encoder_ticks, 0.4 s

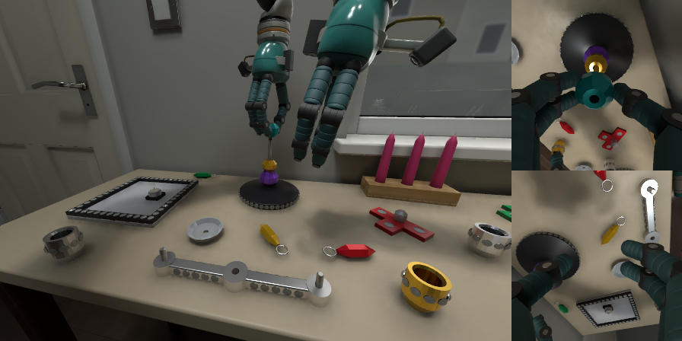R joints 114 54 -74 116 96 -77 -76, 432 -21 151, 5 19 -98, -96 28 1, 47, tips 0 -33 145, 12 31 146, -12 31 146. L joints 133 41 -104 75 -62 76 23, 573 52 159, -2 0 -100, 86 -51 -1, 28, tips 0 23 145, 12 -22 146, -12 -24 147. Torso joints 395. Base. Head 10 20. Camera 189 16 201, 93 16 -34, 17 -98 0
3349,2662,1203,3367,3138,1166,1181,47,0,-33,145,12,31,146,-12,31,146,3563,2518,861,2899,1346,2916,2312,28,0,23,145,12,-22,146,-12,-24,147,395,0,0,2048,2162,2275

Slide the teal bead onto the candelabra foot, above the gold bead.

3346,2661,1201,3367,3136,1168,1181,47,0,-33,146,12,31,147,-12,31,146,3535,2505,837,2907,1334,2869,2317,13,0,10,140,12,-12,143,-12,-13,144,396,0,0,2048,2161,2275
